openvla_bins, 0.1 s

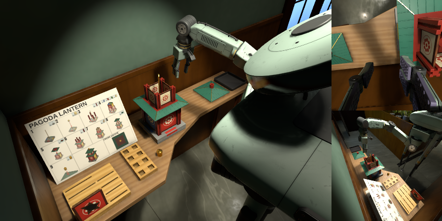R 76 -199 1123, -5 65 76, -88 34 -34, 48. Base. Camera 889, -4 -75 -66

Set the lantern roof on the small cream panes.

139 128 142 132 128 131 102 128 128 128
